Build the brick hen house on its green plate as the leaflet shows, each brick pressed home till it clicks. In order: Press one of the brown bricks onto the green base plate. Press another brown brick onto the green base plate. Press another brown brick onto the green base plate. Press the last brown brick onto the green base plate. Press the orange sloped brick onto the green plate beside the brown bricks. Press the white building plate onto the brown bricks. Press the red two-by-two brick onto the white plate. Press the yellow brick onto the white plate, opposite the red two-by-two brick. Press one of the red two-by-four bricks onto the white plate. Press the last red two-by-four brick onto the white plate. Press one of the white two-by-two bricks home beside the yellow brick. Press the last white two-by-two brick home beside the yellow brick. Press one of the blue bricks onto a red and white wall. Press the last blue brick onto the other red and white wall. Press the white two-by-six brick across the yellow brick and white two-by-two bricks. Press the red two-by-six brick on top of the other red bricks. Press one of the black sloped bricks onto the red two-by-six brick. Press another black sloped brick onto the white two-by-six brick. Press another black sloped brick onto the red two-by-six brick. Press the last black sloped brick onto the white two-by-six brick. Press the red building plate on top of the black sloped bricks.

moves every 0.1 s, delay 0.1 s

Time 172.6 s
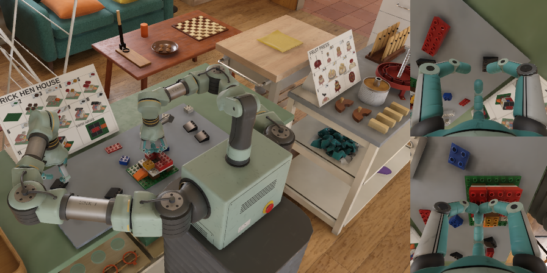C540 R464761531503600504522504402000t500492634i507504634m494504634e522698565 L388752483500600500405500468032t500524632i521488632m480488632e400703414

Rt500503498i496498497m505497497
R501500500
hold
Rt500503498
hold
R502500499
R502503499
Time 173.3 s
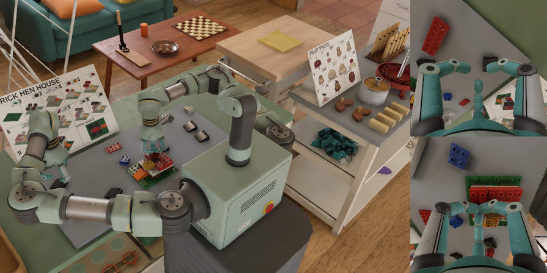C540 R464761531503600504522504402000t500492633i507504633m494503634e522698565 L388752483500600500405500468032t500524632i521488632m480488632e400703414

R502506499
R501510500
R502513500
R502515501i496498498
